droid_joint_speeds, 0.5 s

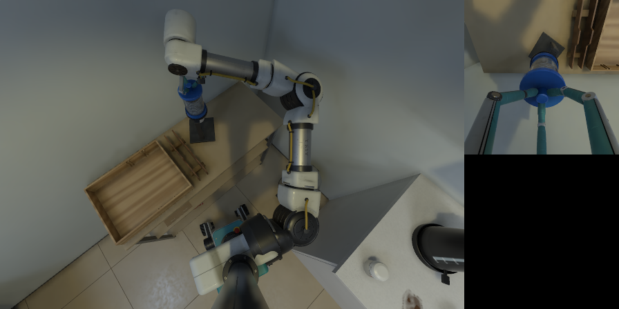R joints 118 30 -82 94 96 -99 -11, 666 -91 1156, 28 3 -96, 23 97 10, 19, tips 0 -14 200, 13 10 198, -14 8 198. Torso joints 279. Base. Camera 112 -29 1778, 33 -15 -93, -41 -91 0

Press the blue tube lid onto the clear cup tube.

[0.04, -0.02, 0.03, -0.04, 0.03, -0.04, -0.01, 0.87, 0.000, -0.038, 0.010, 0.042, 0.030, 0.017, -0.042, 0.026, 0.016, 0.001, 0.001, 0.000, 0.000]
